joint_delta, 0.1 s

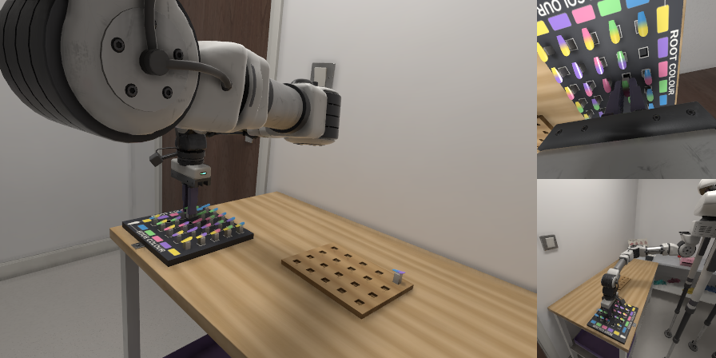R joints -12 82 -98 87 -97 82 -85, 559 462 56, 0 0 -100, -7 100 -1, 12. Torso joints 688. Base. Camera 163 -272 382, 64 72 -27, 76 -64 9

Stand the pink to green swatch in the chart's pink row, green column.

R501497497500496495502497 B500500500
